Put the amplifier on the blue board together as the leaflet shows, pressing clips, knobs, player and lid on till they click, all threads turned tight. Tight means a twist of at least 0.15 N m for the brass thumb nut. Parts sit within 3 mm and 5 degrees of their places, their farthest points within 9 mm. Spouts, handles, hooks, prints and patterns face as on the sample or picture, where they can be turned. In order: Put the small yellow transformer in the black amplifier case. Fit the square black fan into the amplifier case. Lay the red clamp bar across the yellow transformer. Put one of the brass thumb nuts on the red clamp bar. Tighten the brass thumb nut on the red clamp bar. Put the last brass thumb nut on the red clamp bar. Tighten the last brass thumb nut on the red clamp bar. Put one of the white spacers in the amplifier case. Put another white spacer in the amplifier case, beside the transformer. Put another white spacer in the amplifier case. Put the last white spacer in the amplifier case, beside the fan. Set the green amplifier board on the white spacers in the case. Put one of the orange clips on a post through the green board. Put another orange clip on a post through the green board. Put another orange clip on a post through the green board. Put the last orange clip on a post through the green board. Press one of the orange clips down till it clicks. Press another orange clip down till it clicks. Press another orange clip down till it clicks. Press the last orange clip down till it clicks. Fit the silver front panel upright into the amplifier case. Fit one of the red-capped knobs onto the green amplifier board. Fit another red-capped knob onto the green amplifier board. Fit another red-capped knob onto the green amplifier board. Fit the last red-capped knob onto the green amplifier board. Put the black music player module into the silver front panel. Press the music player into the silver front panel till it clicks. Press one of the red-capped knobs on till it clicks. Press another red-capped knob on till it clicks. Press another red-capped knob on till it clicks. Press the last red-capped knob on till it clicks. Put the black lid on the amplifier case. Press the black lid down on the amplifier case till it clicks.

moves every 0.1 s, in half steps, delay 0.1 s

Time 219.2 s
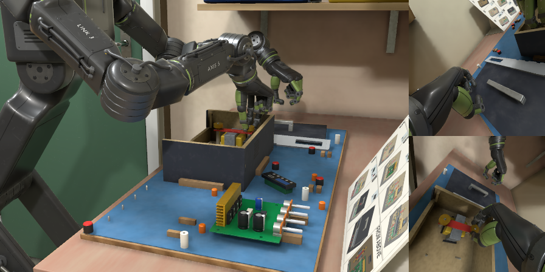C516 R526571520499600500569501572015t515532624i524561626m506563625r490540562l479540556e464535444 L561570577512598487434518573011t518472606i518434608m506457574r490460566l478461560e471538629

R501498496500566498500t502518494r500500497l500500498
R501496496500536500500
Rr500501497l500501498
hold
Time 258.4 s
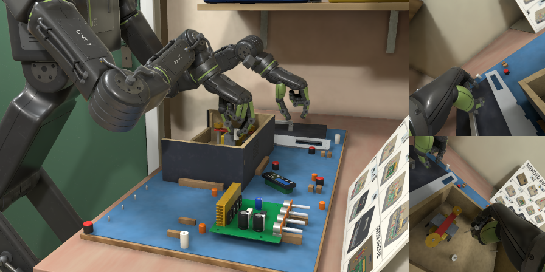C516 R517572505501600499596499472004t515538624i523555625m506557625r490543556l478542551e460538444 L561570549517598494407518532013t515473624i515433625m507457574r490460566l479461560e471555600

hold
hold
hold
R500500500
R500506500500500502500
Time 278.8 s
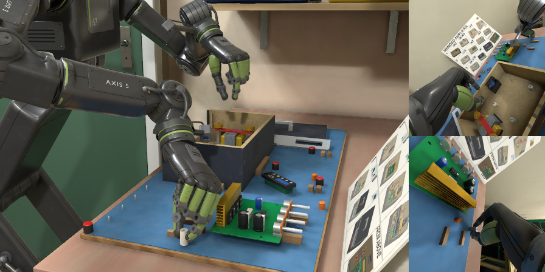C516 R490582410470588464576500436001t515534624i516557625m506544567r490540559l479540554e421514408 L513547506512598487436518575008t515469624i516436625m506456574r490460566l479461560e491538599

R505440533500486500500m500500497l500501498
R509434552500478500500
R515436569500472500500m500501498r500501499l500501499
R517444581500468500500
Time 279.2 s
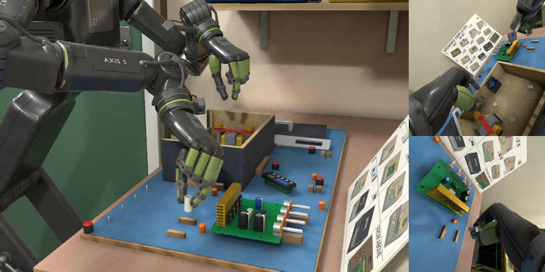C516 R492569420476588460585500448001t515534624i516557625m506544564r490541557l478541552e422512408 L513547506512598487436518575008t515469624i516436625m506456574r490460566l479461560e491538599

R518452585500466500500e529504506
R518462587500464500500m500500499r500502499
R520468590502464500500
R519474592502464500500
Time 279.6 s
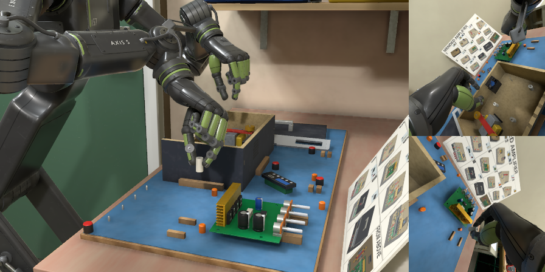C516 R497561438487589456596500472001t515534624i516557625m507545563r490543556l478542551e429514410 L514547506512598487436518575008t515469624i516436625m506456574r490460566l479461560e490538599

R520476590500464500500
R520480590500464500500
R520486590502464500500
R518492587504464499500e541514522
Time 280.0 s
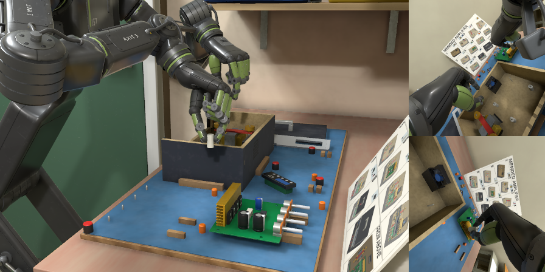C516 R502557457499589454600501499001t515534624i516557625m507545563r490543556l478542551e439519415 L513547506512598487436518575008t515469624i516436625m506456574r490460566l479461560e491538599

R517498583502464498500
R514510575502466498500
R511526562502470500500
R506546543498478500500
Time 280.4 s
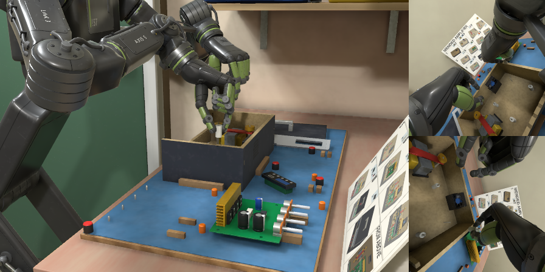C516 R506560473511590457597500524001t515534624i516557625m507545563r490543556l478542551e445523420 L513547506512598487436518575008t515469624i516436625m506456574r490460566l479461560e491538599

R500560526496484501500t502509497
R498558516496490501500
R497544506
R498524502
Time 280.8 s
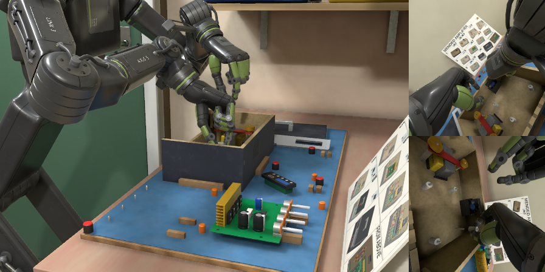C516 R506572477513589455595502532001t515535624i516557625m507545563r490543556l478542551e444528422 L513547506512598487436518575008t515469624i516436625m506456574r490460566l479461560e491538599

hold
hold
hold
R495498503501500496500
R495500503501500494500
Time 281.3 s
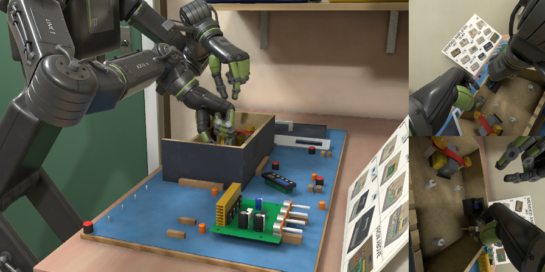C516 R506573477514589456595500531001t515535624i516557625m507545563r490543556l478542551e443528422 L513547506512598487436518575008t515469624i516436625m506456574r490460566l479461560e491538599

R493504503499500494500
R495508503
R497510504500500498500
R500508502
